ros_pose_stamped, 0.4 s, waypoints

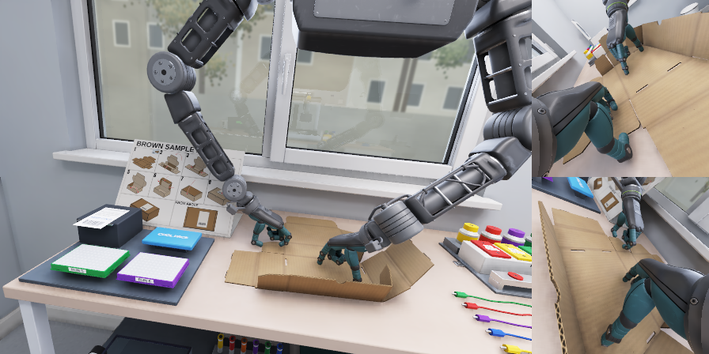R -50 -25 832, 1 1 -100, 73 68 1, 75, tips 15 -16 121, 15 104 124, 6 44 74, -10 41 66. L 49 157 821, 2 -12 -99, -6 99 -12, 32, tips 16 -14 107, 16 -78 108, 6 -44 74, -10 -40 66. Base. Camera -611 145 1230, 96 7 -27, 10 -99 9
right_pose: {position: {x: -0.0504, y: -0.0252, z: 0.8322}, orientation: {x: 0.397, y: 0.918, z: 0.007, w: 0.003}}
right_gripper: {position: 0.0746}
right_thumb: {thumb_x: 0.0147, thumb_y: -0.0157, thumb_z: 0.1213}
right_index: {index_x: 0.0149, index_y: 0.1043, index_z: 0.1237}
right_middle: {middle_x: 0.0064, middle_y: 0.0435, middle_z: 0.0742}
right_ring: {ring_x: -0.0097, ring_y: 0.0406, ring_z: 0.0657}
left_pose: {position: {x: 0.0486, y: 0.1573, z: 0.8207}, orientation: {x: -0.028, y: 0.998, z: -0.062, w: 0.007}}
left_gripper: {position: 0.0318}
left_thumb: {thumb_x: 0.0158, thumb_y: -0.0140, thumb_z: 0.1075}
left_index: {index_x: 0.0162, index_y: -0.0780, index_z: 0.1075}
left_middle: {middle_x: 0.0063, middle_y: -0.0436, middle_z: 0.0744}
left_ring: {ring_x: -0.0100, ring_y: -0.0401, ring_z: 0.0662}
base: {forward: 0.0000, left: 0.0000, turn_left: 0.000}

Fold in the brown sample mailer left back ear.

right_pose: {position: {x: -0.0519, y: -0.0281, z: 0.8207}, orientation: {x: 0.395, y: 0.919, z: 0.001, w: 0.002}}
right_gripper: {position: 0.0594}
right_thumb: {thumb_x: 0.0183, thumb_y: -0.0082, thumb_z: 0.1235}
right_index: {index_x: 0.0193, index_y: 0.0911, index_z: 0.1271}
right_middle: {middle_x: 0.0064, middle_y: 0.0437, middle_z: 0.0736}
right_ring: {ring_x: -0.0097, ring_y: 0.0406, ring_z: 0.0649}
left_pose: {position: {x: 0.0490, y: 0.1509, z: 0.8214}, orientation: {x: -0.028, y: 0.997, z: -0.069, w: 0.007}}
left_gripper: {position: 0.0155}
left_thumb: {thumb_x: 0.0158, thumb_y: -0.0204, thumb_z: 0.1054}
left_index: {index_x: 0.0162, index_y: -0.0782, index_z: 0.1076}
left_middle: {middle_x: 0.0063, middle_y: -0.0436, middle_z: 0.0747}
left_ring: {ring_x: -0.0101, ring_y: -0.0401, ring_z: 0.0663}
base: {forward: 0.0000, left: -0.0001, turn_left: 0.000}
